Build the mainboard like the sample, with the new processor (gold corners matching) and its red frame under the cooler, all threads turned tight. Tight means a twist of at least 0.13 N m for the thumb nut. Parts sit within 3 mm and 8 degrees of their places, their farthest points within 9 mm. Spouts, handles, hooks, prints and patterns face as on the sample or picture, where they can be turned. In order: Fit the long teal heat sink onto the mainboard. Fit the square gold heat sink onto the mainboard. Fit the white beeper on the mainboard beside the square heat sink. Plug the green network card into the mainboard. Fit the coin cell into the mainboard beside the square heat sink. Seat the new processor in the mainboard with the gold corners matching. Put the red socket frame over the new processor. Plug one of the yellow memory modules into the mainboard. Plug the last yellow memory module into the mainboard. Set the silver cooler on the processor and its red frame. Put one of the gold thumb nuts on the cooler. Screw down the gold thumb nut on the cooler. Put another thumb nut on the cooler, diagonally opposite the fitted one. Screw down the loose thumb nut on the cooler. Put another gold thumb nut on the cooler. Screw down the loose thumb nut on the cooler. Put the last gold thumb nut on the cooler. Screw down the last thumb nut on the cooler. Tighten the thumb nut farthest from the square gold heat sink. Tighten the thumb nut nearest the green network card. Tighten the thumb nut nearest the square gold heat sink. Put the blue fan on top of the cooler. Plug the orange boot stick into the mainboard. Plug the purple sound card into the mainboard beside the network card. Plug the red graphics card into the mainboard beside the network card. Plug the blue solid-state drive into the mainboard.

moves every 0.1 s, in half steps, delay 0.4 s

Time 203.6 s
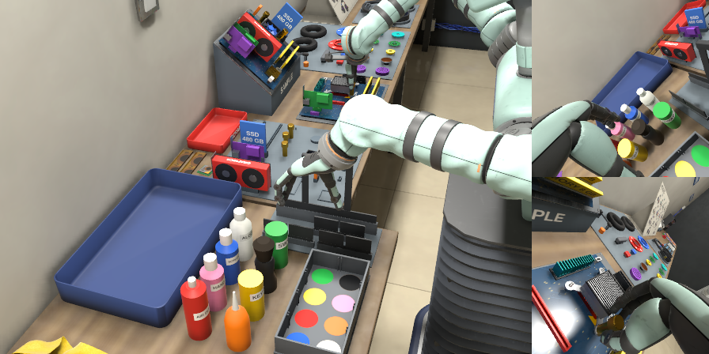C536 R556697635501600500505500600023t513521605i520557605m505557605e614613627 L512655440506600498594494466080t513510603i518411604m503410605e591609388

R504496498499392501500
R506496500499404501500
R503496500499416501500
R501496501499422501500t500505500i500496500m500496500
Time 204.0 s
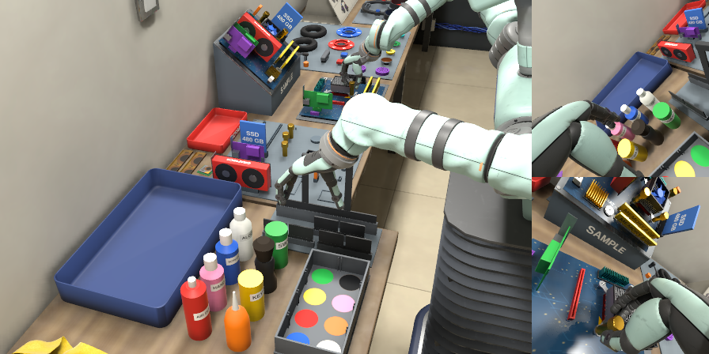C536 R556697634502600500431501572023t513521605i520557605m505557605e634619635 L512654440506600498594494466080t513510603i518411604m503410605e591609388

R501496501500424503500t500506500i500495500m500495500e500518506
R501496501500422503500i500495500m500495500
R503498500499416501500i500495500m500495500
R503496497499404501500t500499500i500495500m500499500
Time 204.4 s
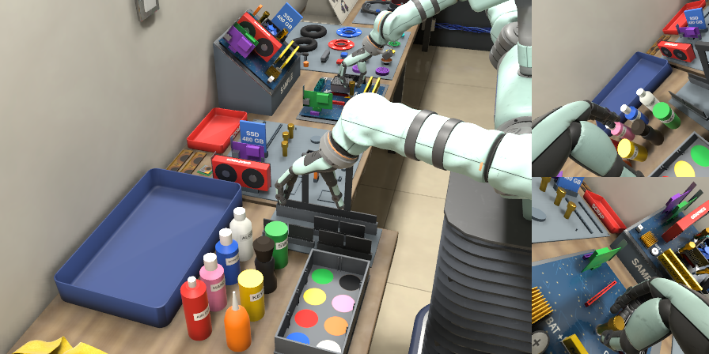C536 R556697634502600500401502511023t513521605i520556605m505557605e645622636 L513654440506600498594494466080t513510603i518411604m503410605e591609388

R501494496499436501500t500503499i499498499m500498499
R501496496499518501500t500510497i499497498m500496497
R503496497500578500500t501516495i498496498m500494497
R503494497500586500500t501514496m500495498
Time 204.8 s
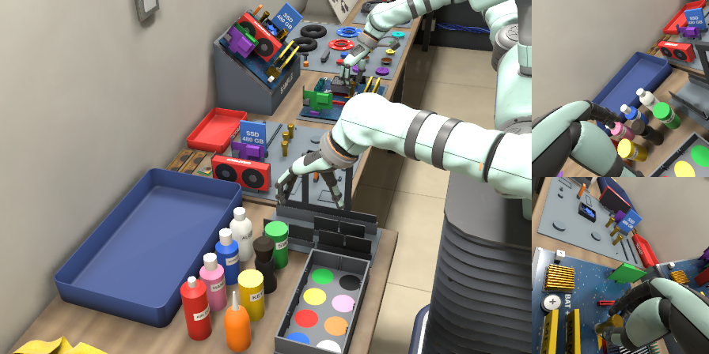C536 R556697635501600501413501451013t513526605i521551606m505552606e643626637 L512654440506600498594494466080t513510603i518411604m503410605e591609388

R500496497500580500500t501513496m500493498
R500496497500578500500t502514496i499494498m500492497
R500496497501576501500t502515495i499493498m500491496
R499496499501578501500
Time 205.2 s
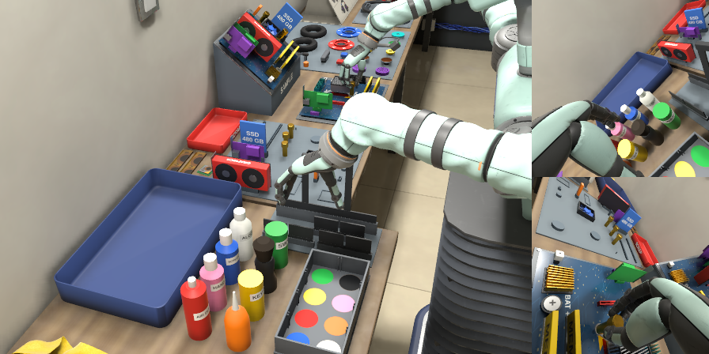C536 R557697635501600500405501468011t513528604i520550605m505552605e644626637 L513654440506600498594494466080t513510603i518411604m503410605e591609388

R499494499501588501500i499494498
R499494499501600501500e443494498
R497496500501606501500
R499496501503608500500e410484487
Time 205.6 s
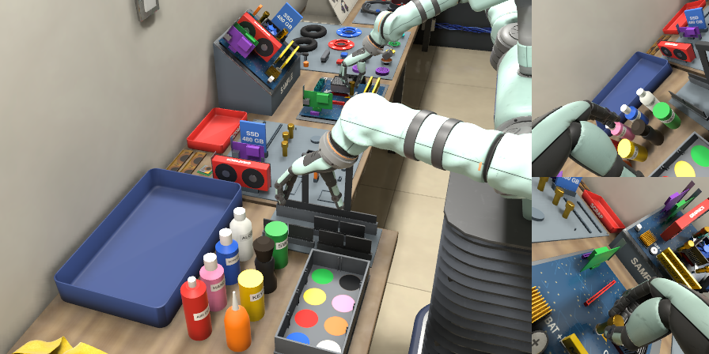C536 R556697635501600500403501526010t512528604i520550605m505552605e646624636 L512654440506600498594494466080t513510603i518411604m503410605e591609388

R500494500503608500500
R500494500501608499500t502513495i499496498m500493497
R501494501501590499500t501506499i500498500m500497499
R501494501503566497500t500499500i500501500m500501500
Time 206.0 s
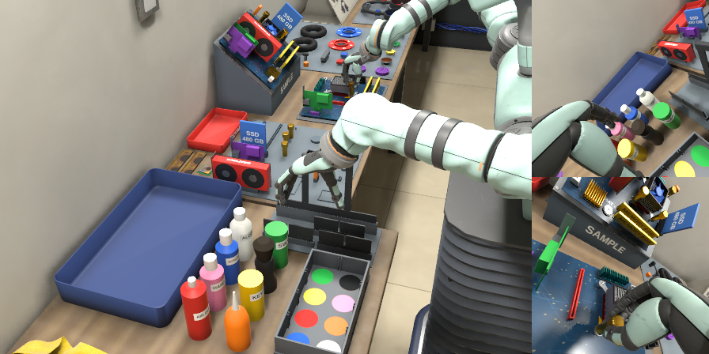C536 R556697635500600499447501585010t512527604i520549605m505551605e636623636 L512654440506600498594494466080t513510603i518411604m503410605e591609388

R501496499501554499500t500499500i500501500e440476465
R503498497500550497500t501499500i500502500m500502500e428442439
R503496500501506499500t501498500i500502500m500502500
R501492501501440501500t500496500i500504500m500504500e544508526
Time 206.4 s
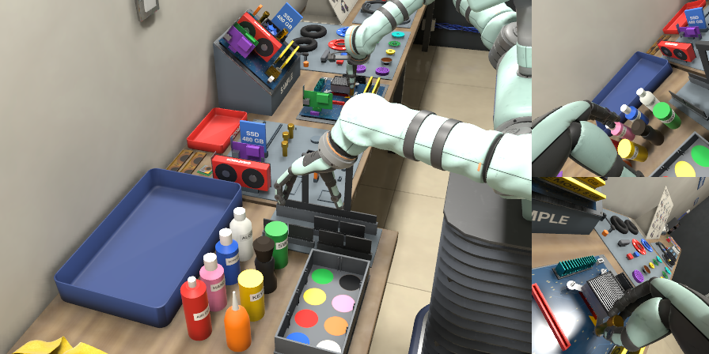C536 R556697635499600500516501599012t512527605i520550605m506552605e618619631 L512655440506600498594494466080t513510603i518411604m503410605e591609388

R503494500500402500500t500496500i500505500
R504496501500394500500
R503498500500392500500
R501498499499392501500
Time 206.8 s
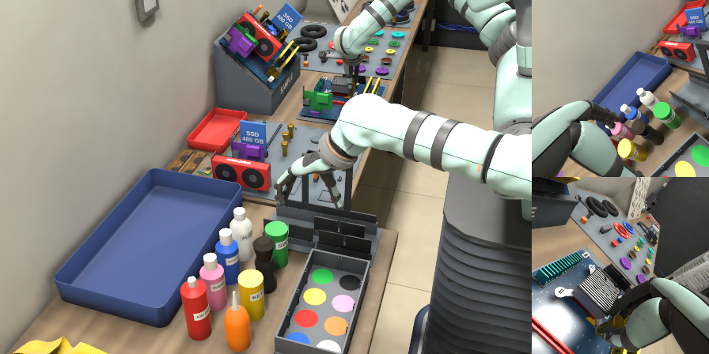C536 R555697635500600500529500596016t512525605i520552605m506555606e608612623 L512655440506600498594494466080t513510603i518411604m503410605e591609388

R503498497499390501500m500499500
R504498498500390500500
R506496500500400500500
R506496500499414501500
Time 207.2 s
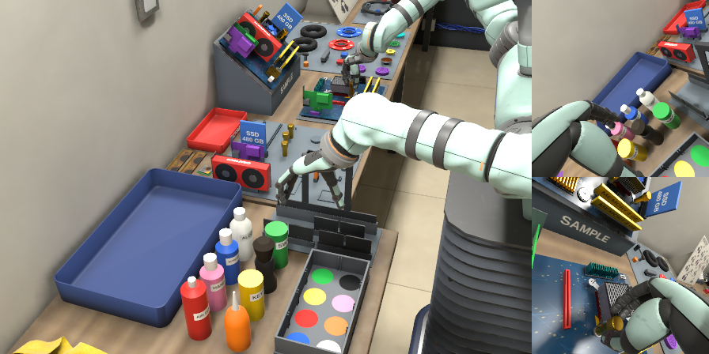C536 R556697635501600500452500588023t512522605i520557605m506558606e628617633 L513654440506600498594494466080t513510603i518411604m503410605e591609388

R501496501499420501500t500503500i500498500m500497500
R501496501499422501500t500505500i500495500m500494500
R501496501500424503500t500505500e492520506
R501496501500420503500t500505500i500495500m500494500
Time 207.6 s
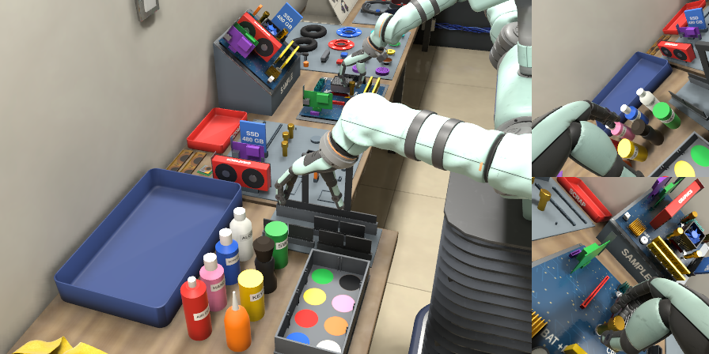C536 R556697634502600500405502530023t512521605i520557605m506557606e644622636 L512654440506600498594494466080t513510603i518411604m503410605e591609388

R503498500500408500500t501500500i500495500m500499499
R501496496499418501500t500499500i500495500m500499499
R501496496499492501500t500505498i499498499m500496498
R501498499500566500500t500513496i499498498m500493498
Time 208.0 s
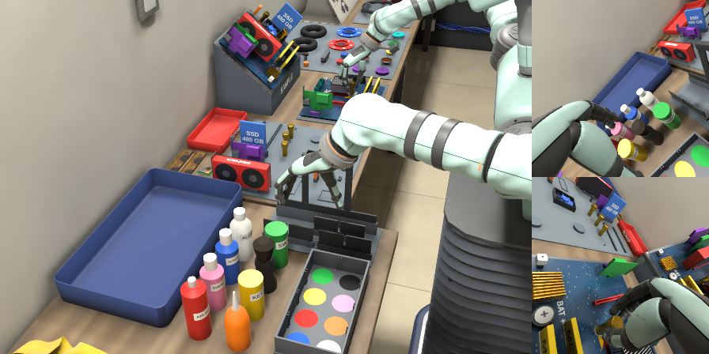C536 R556697635501600501404501472015t512525605i520552605m506552606e645624636 L512654440506600498594494466080t513510603i518411604m503410605e591609388

R504496498500588500500t501519494i498496498m499491497
R503496497500582500500i499494498
R500496497500578500500m499490496
R500496497500576503500t502515495m500490495
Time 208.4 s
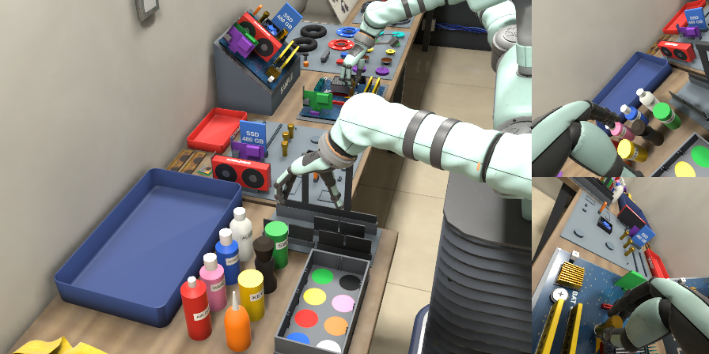C536 R556697635501600500415501448013t513525605i520550605m506551605e641627637 L512655441506600498594494466080t513510603i518411604m503410605e591609388

R500496497501576501500
R499496499500584500500
R499496499501596501500e446492498
R499496499501606501500
